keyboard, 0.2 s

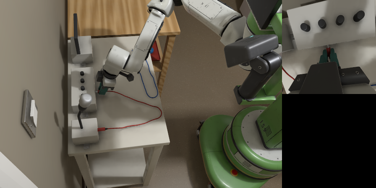R -103 976 649, -30 95 -5, -15 0 99, 12. Base. Camera 1024, 6 84 55, 100 -7 0

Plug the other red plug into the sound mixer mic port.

> a10 s1 x12
